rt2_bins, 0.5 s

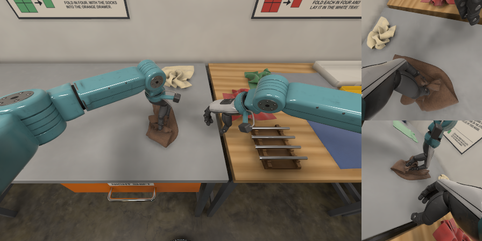R 511 -124 892, 0 0 -100, 71 71 0, 40, tips 15 19 124, 21 74 125, 4 74 125. L 549 72 849, -45 13 -88, -85 23 47, 3, tips 13 -32 125, 22 -49 125, 5 -51 126. Base. Head 0 49. Camera 164 0 1317, 66 0 -75, 0 -100 0

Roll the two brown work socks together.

0 128 128 128 128 128 128 149 128 128 128 128 128 128 128 128 128 134 127 128 115 83 137 57 125 183 142 130 78 136 127 90 133 128 128 128 128 128
